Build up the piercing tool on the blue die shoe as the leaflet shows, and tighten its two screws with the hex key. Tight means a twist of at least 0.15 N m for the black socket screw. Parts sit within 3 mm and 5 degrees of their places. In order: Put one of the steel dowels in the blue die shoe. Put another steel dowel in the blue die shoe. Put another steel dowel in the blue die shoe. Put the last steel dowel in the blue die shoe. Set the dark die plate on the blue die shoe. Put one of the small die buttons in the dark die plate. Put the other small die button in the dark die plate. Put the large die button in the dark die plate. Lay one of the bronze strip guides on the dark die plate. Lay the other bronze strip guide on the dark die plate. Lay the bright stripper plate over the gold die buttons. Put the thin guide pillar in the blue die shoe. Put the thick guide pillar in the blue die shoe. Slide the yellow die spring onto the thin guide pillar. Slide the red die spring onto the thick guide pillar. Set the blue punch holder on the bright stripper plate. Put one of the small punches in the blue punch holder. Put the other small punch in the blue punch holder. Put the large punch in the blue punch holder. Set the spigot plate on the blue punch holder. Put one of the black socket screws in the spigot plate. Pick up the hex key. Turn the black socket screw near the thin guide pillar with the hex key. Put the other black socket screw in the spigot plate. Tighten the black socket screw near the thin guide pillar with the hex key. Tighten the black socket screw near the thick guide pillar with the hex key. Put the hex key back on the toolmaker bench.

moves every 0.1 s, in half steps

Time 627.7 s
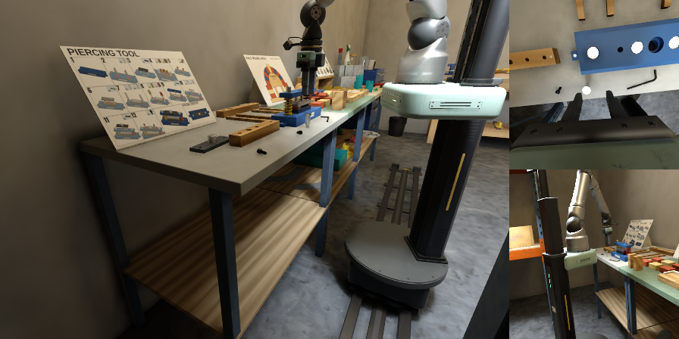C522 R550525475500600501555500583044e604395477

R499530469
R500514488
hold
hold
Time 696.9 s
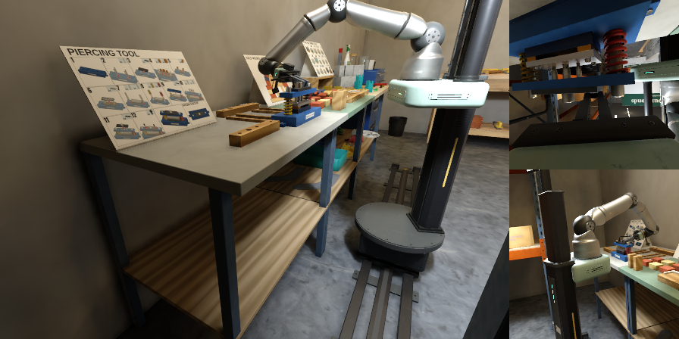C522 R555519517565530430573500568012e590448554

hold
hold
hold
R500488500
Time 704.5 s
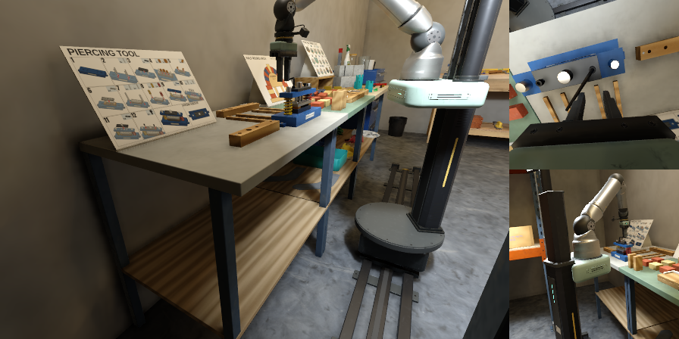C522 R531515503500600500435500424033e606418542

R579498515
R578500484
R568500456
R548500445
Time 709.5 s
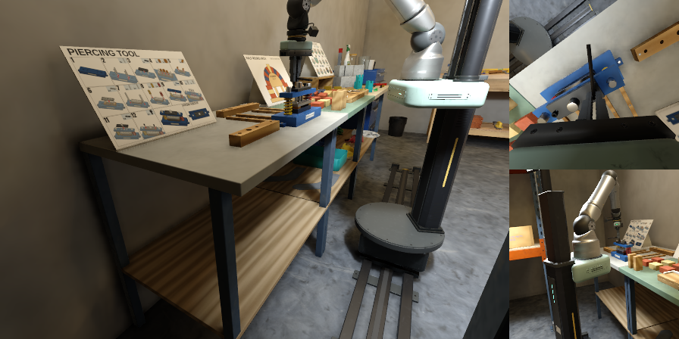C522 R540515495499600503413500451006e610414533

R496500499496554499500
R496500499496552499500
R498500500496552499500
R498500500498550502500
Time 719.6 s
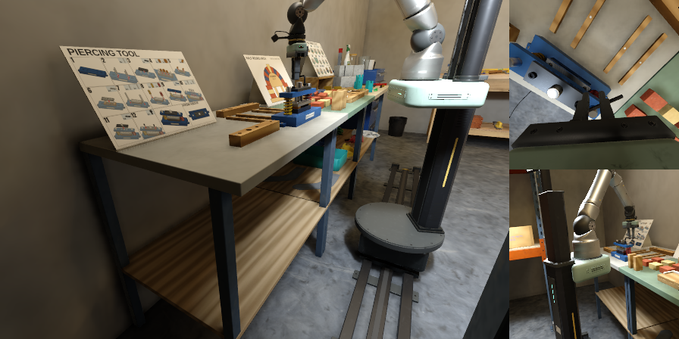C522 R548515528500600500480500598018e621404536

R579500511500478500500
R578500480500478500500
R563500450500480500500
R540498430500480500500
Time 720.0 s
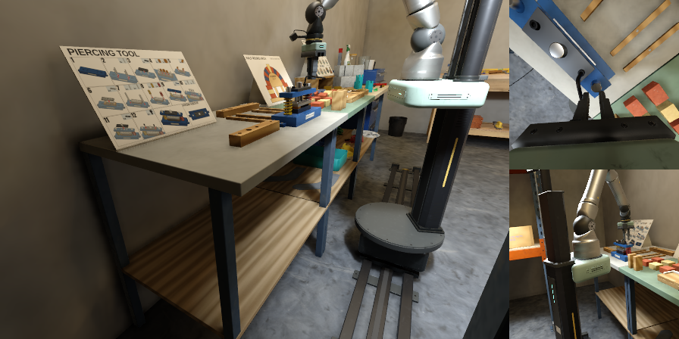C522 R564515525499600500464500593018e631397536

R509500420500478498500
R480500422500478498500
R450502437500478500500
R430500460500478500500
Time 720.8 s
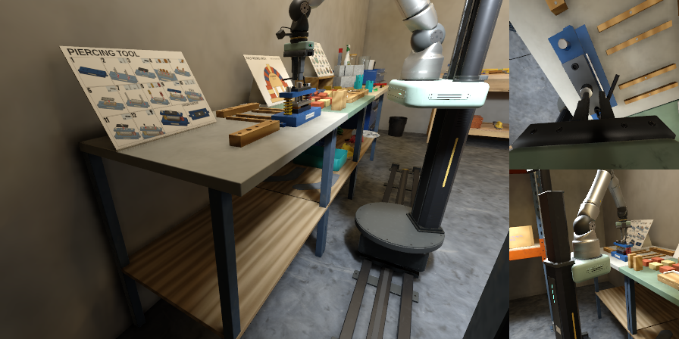C522 R544515513501600501435500576018e617407533

R493500580500478502500
R524500577500478502500
R553498559500478500500
R571500538500478500500
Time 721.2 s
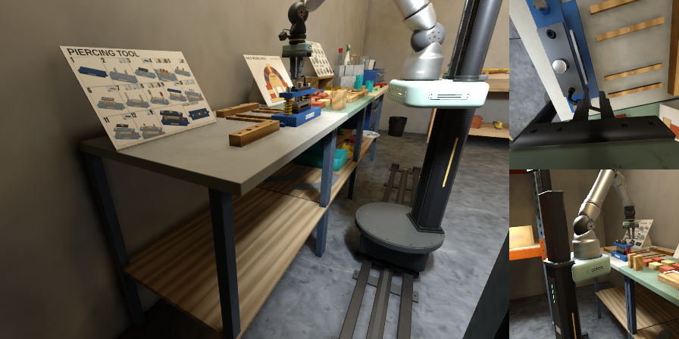C522 R546515527500600500424500565018e621404542

R578500507500480500500
R577500478500480500500
R561500449500478500500
R538500427500478498500
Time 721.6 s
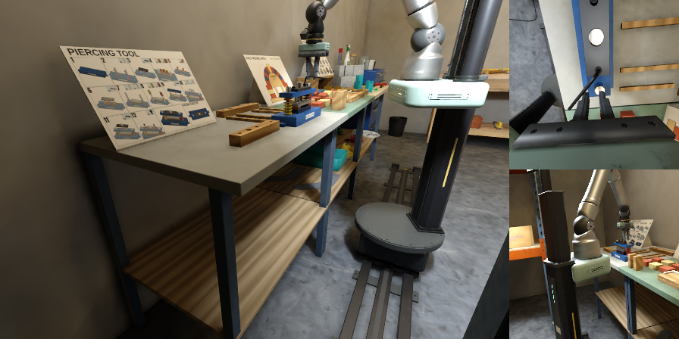C522 R563515527499600500415499552018e631397541

R505500420500478498500
R477500421500478498500
R449500441500478500500
R429502462500478500500
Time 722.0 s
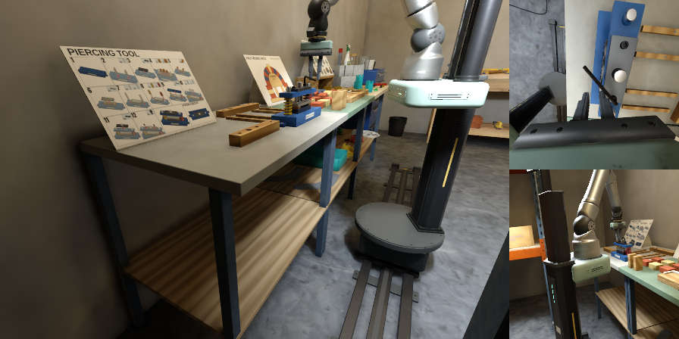C522 R560515509500600500406500534018e625400536

R420502495500480500500
R421500525500480500500
R440500555498478500500
R464500573498478502500
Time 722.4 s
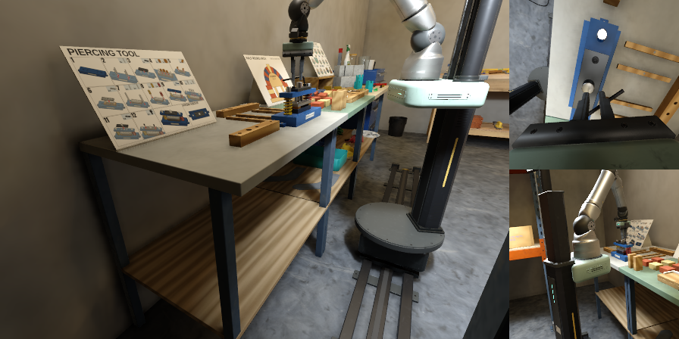C522 R545515511501600500402501521018e615408540

R497500581500478502500
R526500575502478502500
R553500557500478500500
R573498536500480500500
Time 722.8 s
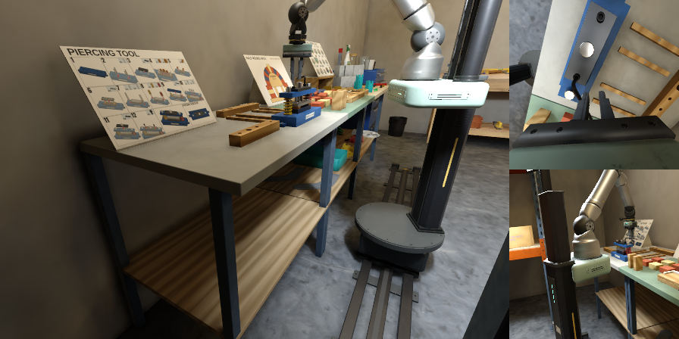C522 R548515529500600500400500501018e620405548

R581500503500480500500
R578500472500478500500
R558500445500478498500
R534500427500478498500
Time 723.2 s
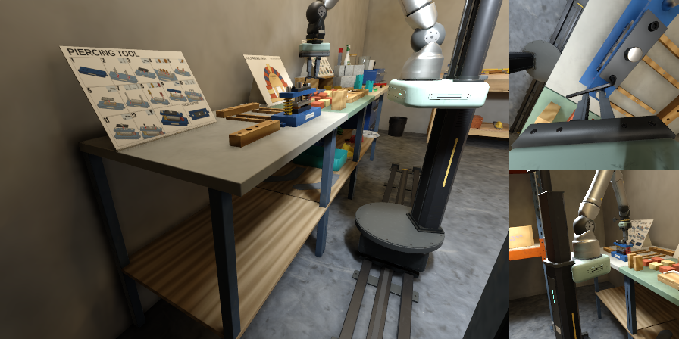C522 R563515526500600500401500487018e630398547

R501500419500478500500
R472500424500478500500
R445500442500478500500
R427500466500478500500
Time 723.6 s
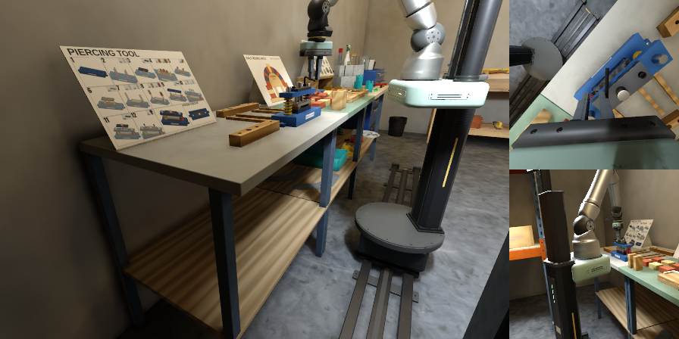C522 R559515508500600500405500468018e624402542

R421500499500480500500
R424500530500480500500
R442500557500478500500
R466500573500478500500
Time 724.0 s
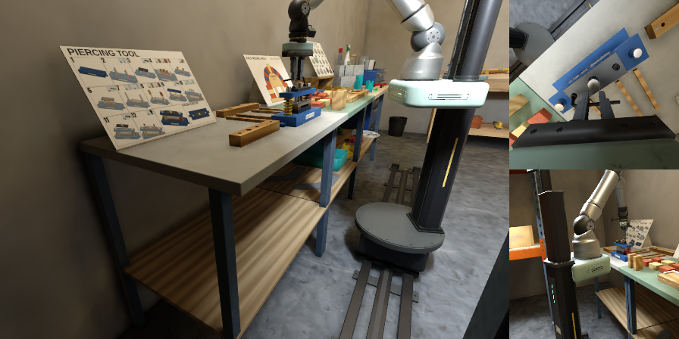C522 R544515514501600501412501453018e614410546

R499500579500480502500
R530500576500480502500
R560500556500482500500
R574500532500488500500
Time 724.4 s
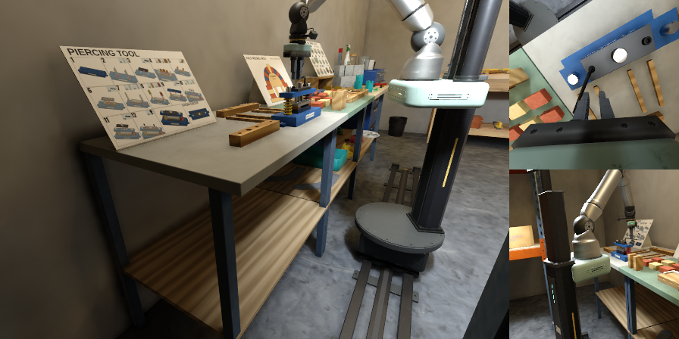C522 R547515528500600500419500441018e620406554

R579500499500494500500
R576500468
R554500442
R532500428
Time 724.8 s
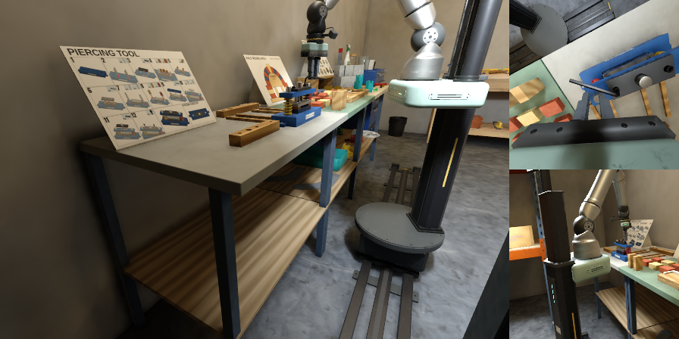C522 R564515526500600500422500438018e629399551

R510500437
R497498457
R493486483
R491472503
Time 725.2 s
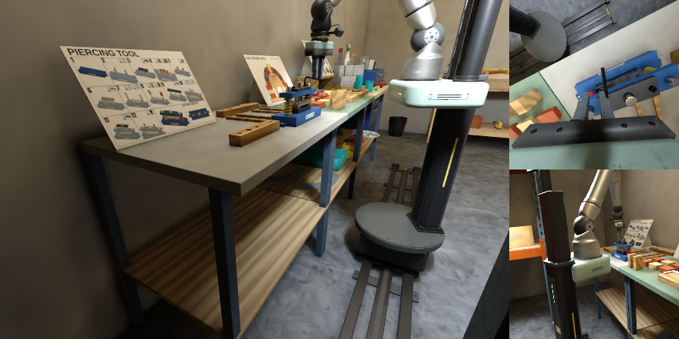C522 R565515514500600500422500438018e628399547

R473472514
R452482519
R453492517
R464496512
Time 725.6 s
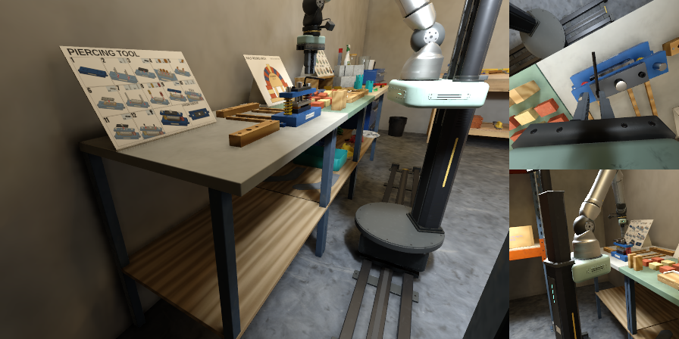C522 R557509517500600500422500438018e626401549

R479498507
hold
hold
hold
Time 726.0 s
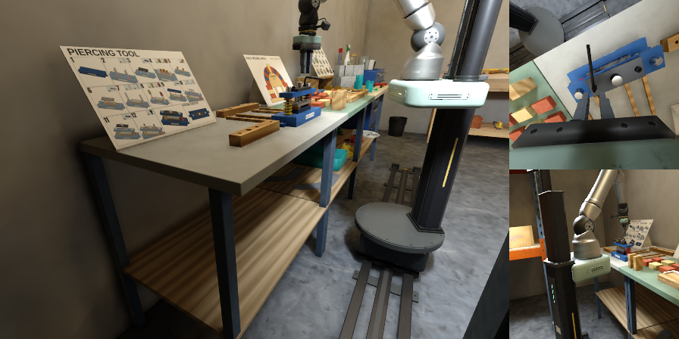C522 R554509518500600500422500438018e624402550

hold
hold
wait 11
R503512496505496505500
R503524494511492510500
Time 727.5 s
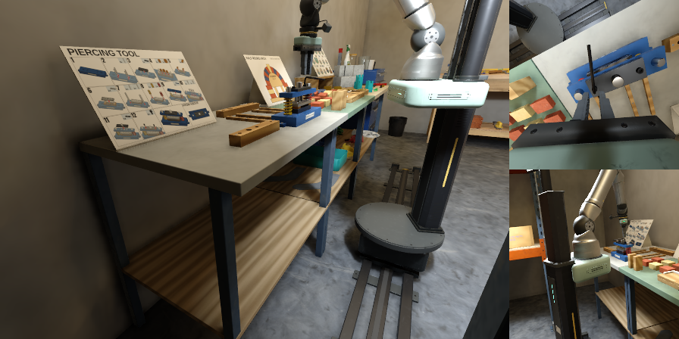C522 R555510518499600502422500437018e624402549

R501526496509494508500
R500524500
R500516502
hold
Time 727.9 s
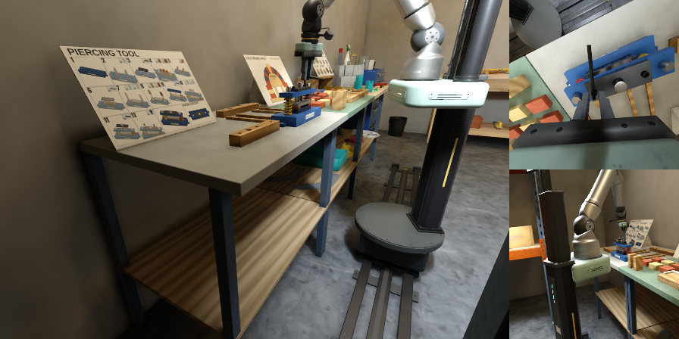C522 R555515518495600506424500435018e623403547

hold
hold
R500500500500500500494
hold
R500500500500500500496
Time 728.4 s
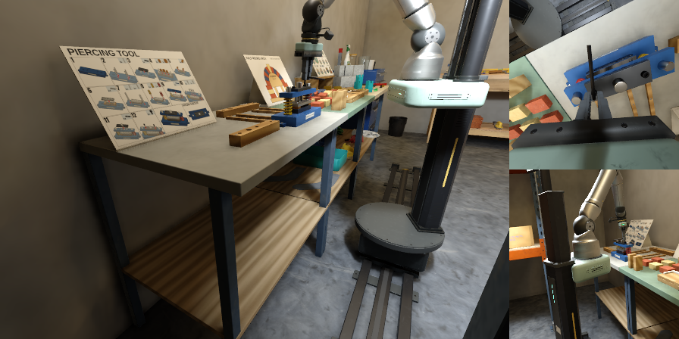C522 R555515518495600506424500435006e623403547

hold
R500500500500500500497
hold
hold
R500500500500500500504
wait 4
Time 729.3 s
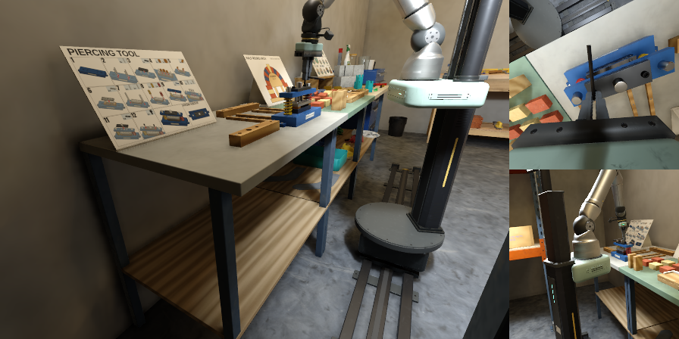C522 R555515518495600505424500435006e623403547

R498500500498526498500
R496500499496552497500
R496500499496558497500
R496500499496556499500
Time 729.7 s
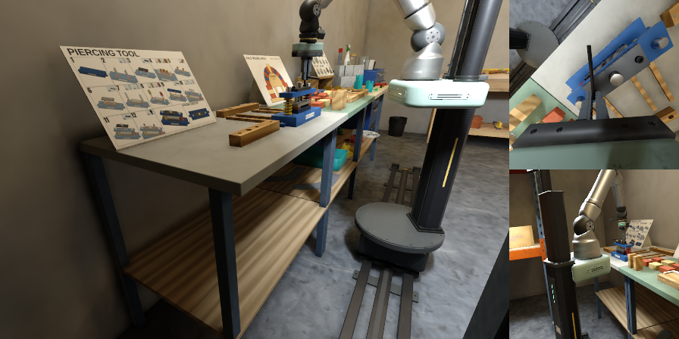C522 R554515517499600504406501466006e622403545

R498500500496556499500
R498500500496556501500
R498500500496554501500
R498498500496552499500
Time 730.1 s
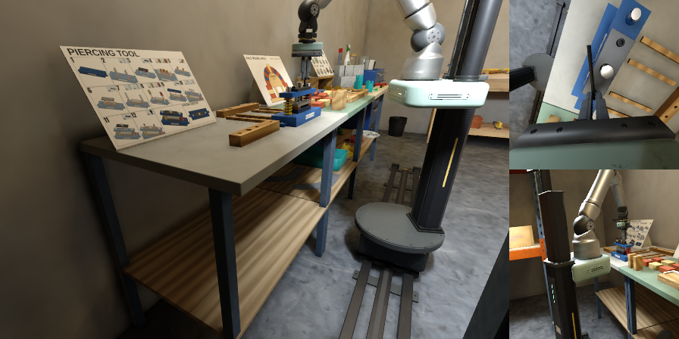C522 R554515518500600501400500508006e622403543

R498498500498552500500
R498500500500550500500
R498500500500548500500
R498498502498548500500
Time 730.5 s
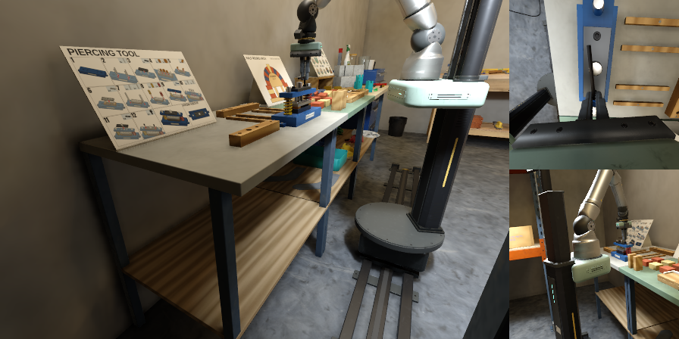C522 R554515518500600501409500541006e622402540

R498498502500544502500
R498500500500542502500
R498500500500540500500
R498500502500538500500
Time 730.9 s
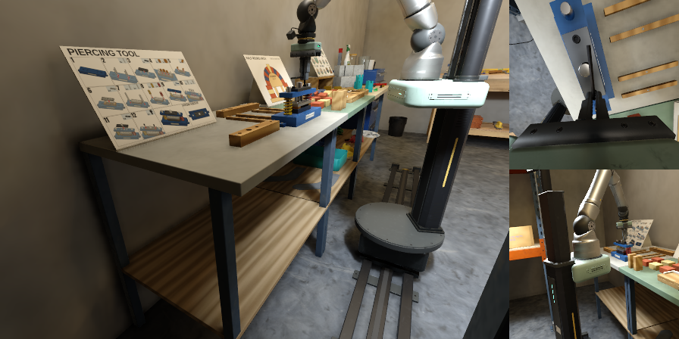C522 R553515518500600500427500569006e623402538

R498500502500534500500
R498500500500528500500
R498500500500516500500
R498498500500506500500
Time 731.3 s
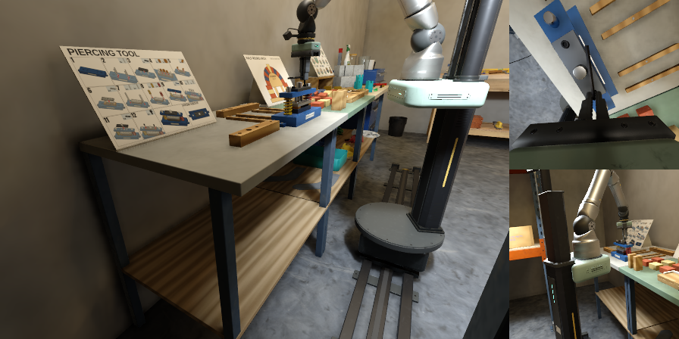C522 R553515518500600500443500582006e623402536

hold
hold
R500500500500518500500
R500500500500536500500
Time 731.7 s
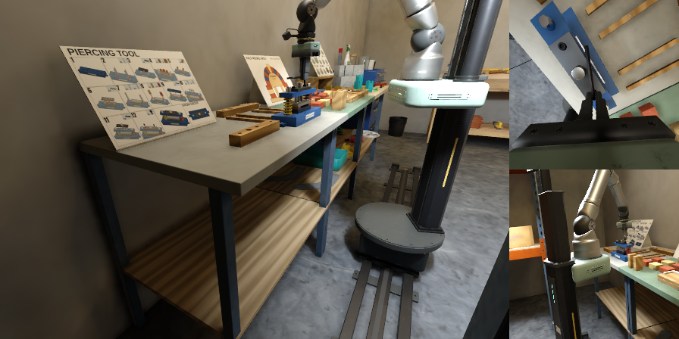C522 R553515518500600500451500587006e623402536

R500500500500540500500
R500498500500538500500
R500498500500526500500
R500500500498510500504
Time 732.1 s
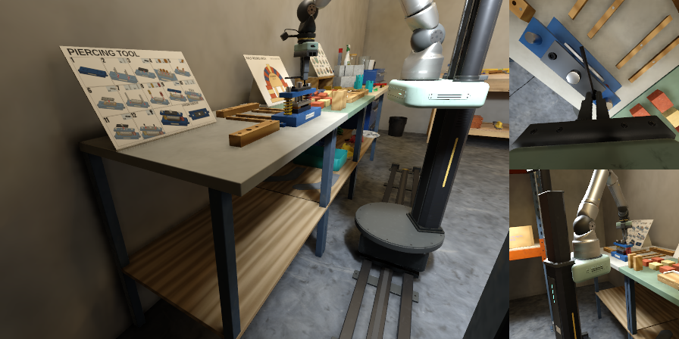C522 R553515518500600501470499595007e624402533

hold
hold
hold
hold
R498500500500502500517
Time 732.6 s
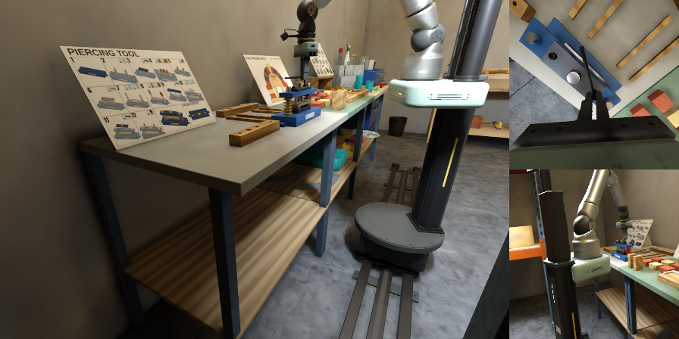C522 R553515518500600500470500595021e624402534

hold
hold
R502500500
R502488500
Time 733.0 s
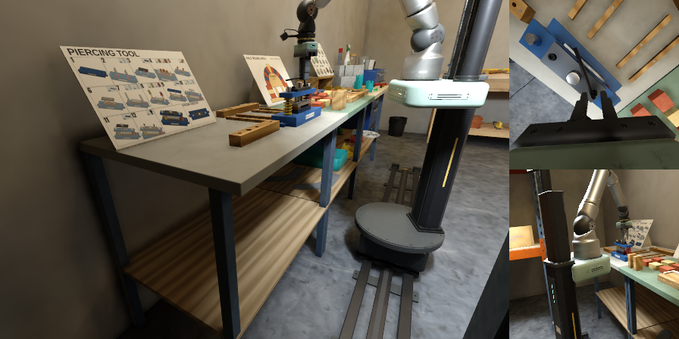C522 R553515518500600500471500596024e624402533

R500466500
R500456502495512495500
R499464504484532489500
R495478507478544484500
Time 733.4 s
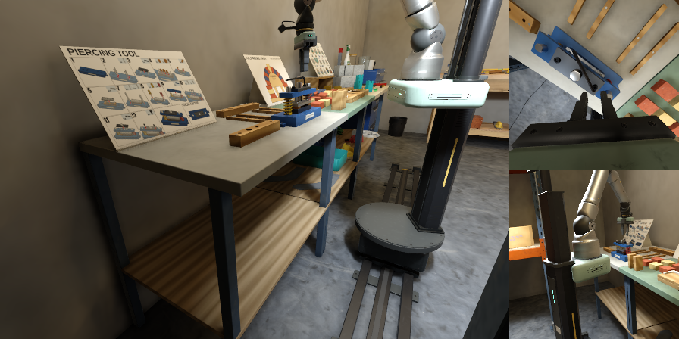C522 R553507519504600492487508599024e626400536

R497494508477548480500
R497504506478550476500
R497508508478550474500
R496508510480548472500
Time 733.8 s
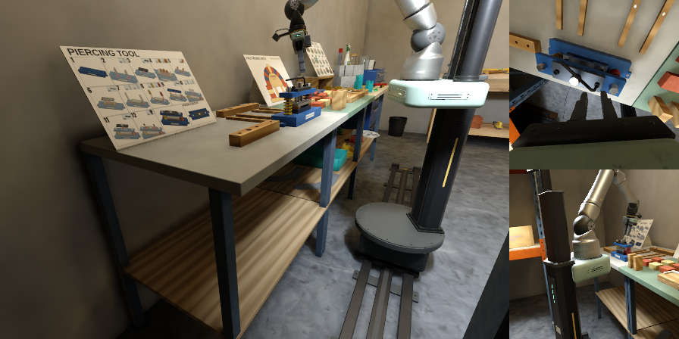C522 R552507520516595472528523593024e621404541

R496506510483546469500
R497506508483544467500
R497506508483544465500
R496504510486544461500
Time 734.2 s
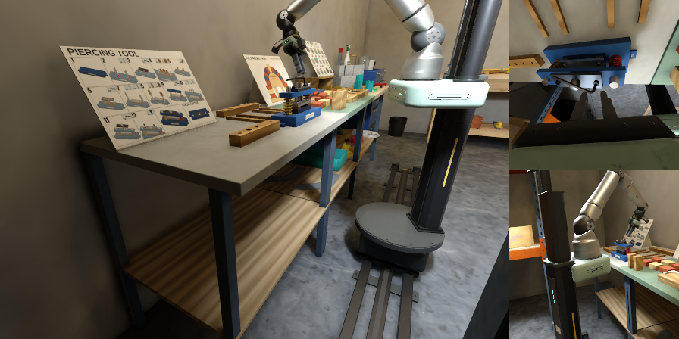C522 R551508522527584453564521574024e614410546

R496504510488542460500
R496508510488538460500
R496510510489538458500
R497518508492532460500
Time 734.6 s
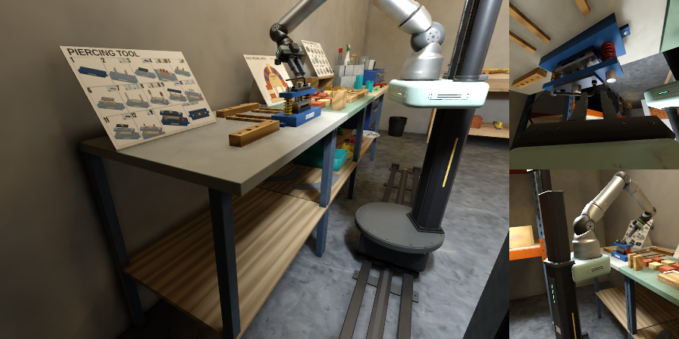C522 R550510525535570438586501550024e606419551

R497528506495522471500
R497526504497512483500
R500514502497504493500
hold
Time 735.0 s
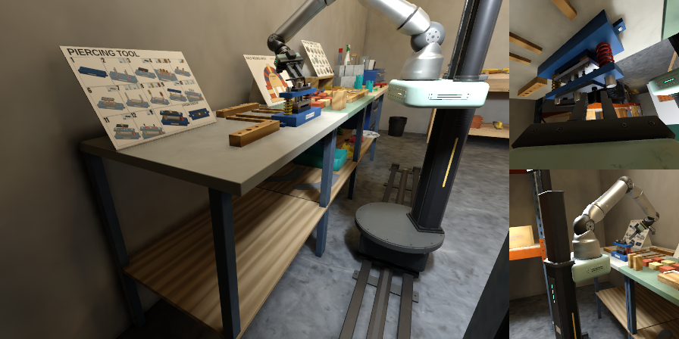C522 R550515525538564433590492544024e602426554

hold
hold
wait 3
R509506485500492498492
R515512470500486498500
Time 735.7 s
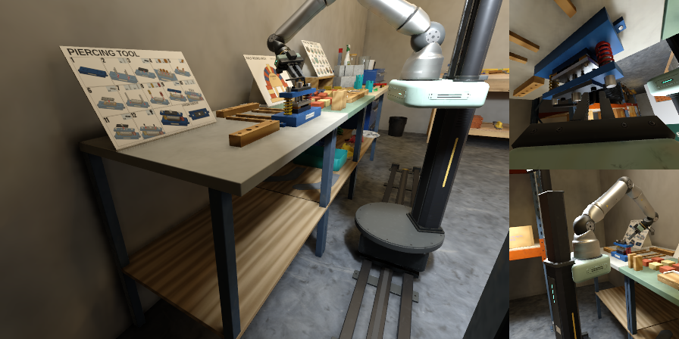C522 R551515523541564435588492547016e601426553

R515514468500490500500
R516512478500496500500
R510506487
hold
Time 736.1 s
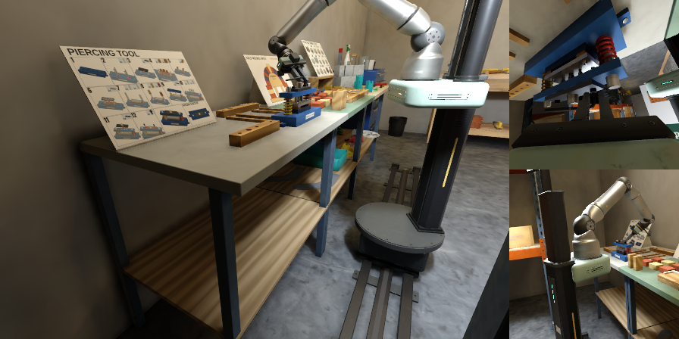C522 R554518518543564436586492550016e601426550

hold
hold
R500500502500500500484
hold
hold
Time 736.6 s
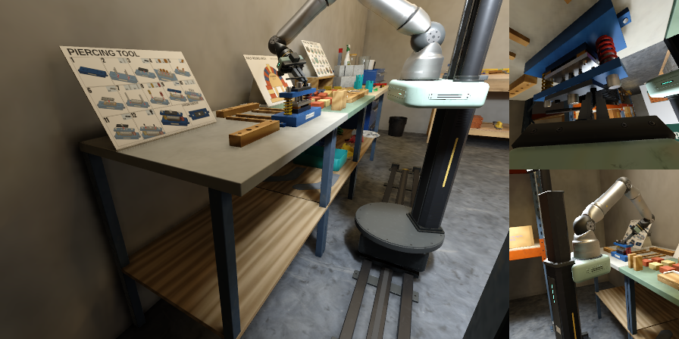C522 R554517519543564436586492550006e601426550

R500500500
hold
hold
R502478500501498504504e510482487
R504460499504496511500e529458483
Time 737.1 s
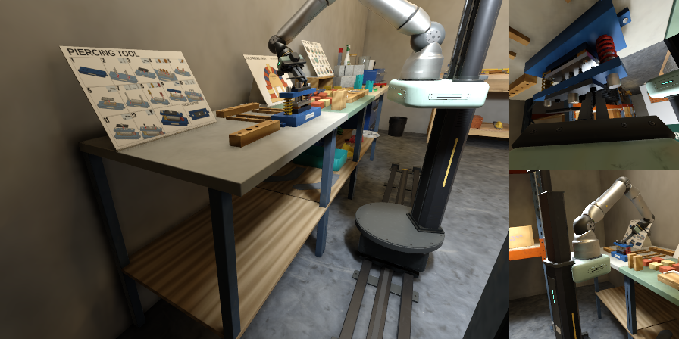C522 R554516519543564436586493550006e602425549

R515466494514494529500
R521484493521488546500
R525494494526486553500
R525502494530484554500
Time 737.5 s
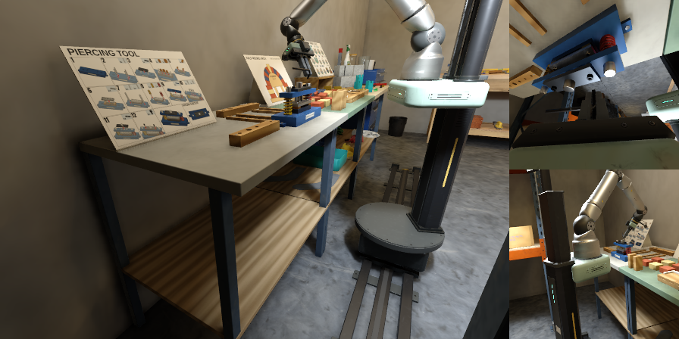C522 R558511517524583449581511557006e616408544

R525506496530482552500
R525504496532482550500
R525502496535482548500
R525502496535482546500
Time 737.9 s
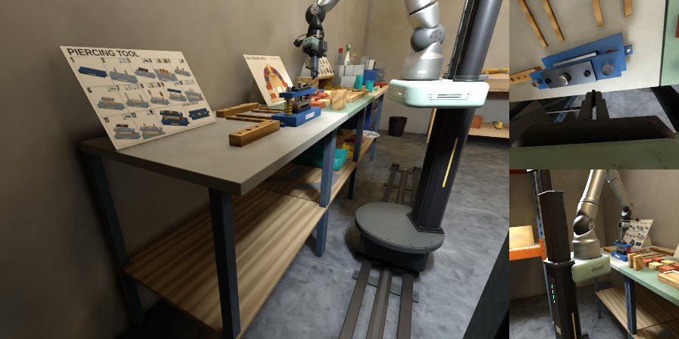C522 R564512516494596473565524572006e634395536

R523508498537482545500
R521512497538482541500
R517514495529486531500
R511516496521492522500
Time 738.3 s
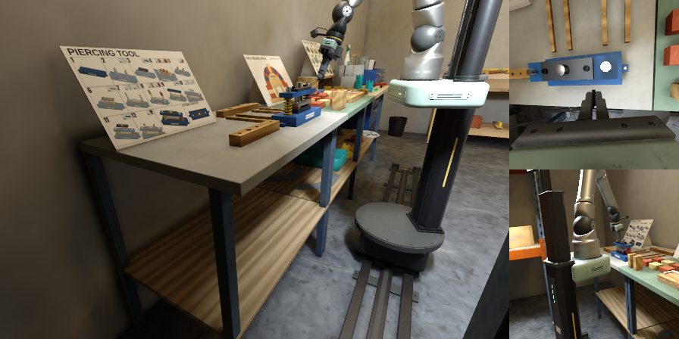C522 R568514516470595494549521585006e646390528

R508516499517494517500
R511516498516492515500
R511518498516492515500
R511530498518494515500
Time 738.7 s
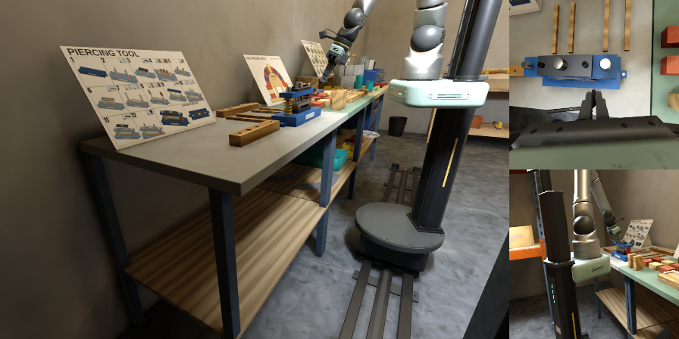C522 R571519515456590504540515590006e649392514

R511542496522494516500
R511550496523492518500
R511556498521492520500
R510578500517494517500
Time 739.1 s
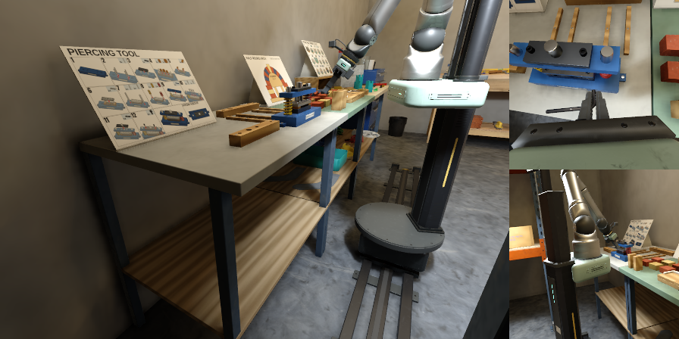C522 R573529514444582515533505594006e650405485

R508598499516496513500
R506588501
R504562501504498501500
R502532500
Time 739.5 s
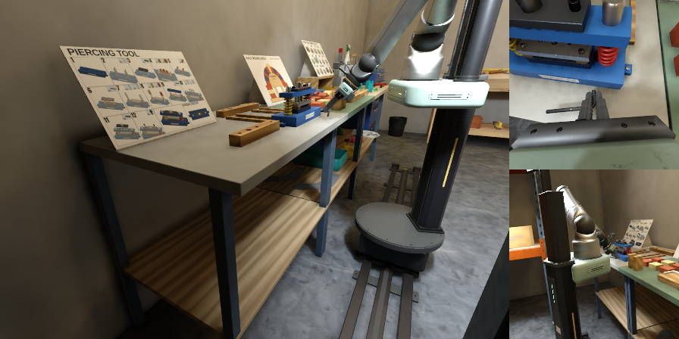C522 R574547515439577520531500595006e645427465

R502510498500500500500
hold
hold
hold
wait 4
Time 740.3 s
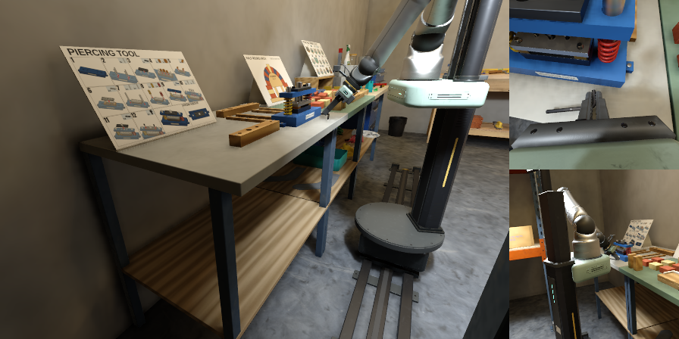C522 R575549515439577520531500595006e645429465

R498498498
hold
hold
hold
R500506500498502502500
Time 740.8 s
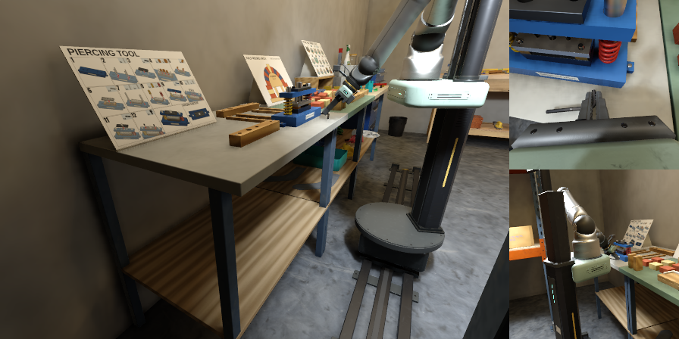C522 R575548514439577520531500595006e645428465

R502512500498504502500
R500512500
R500508500
hold
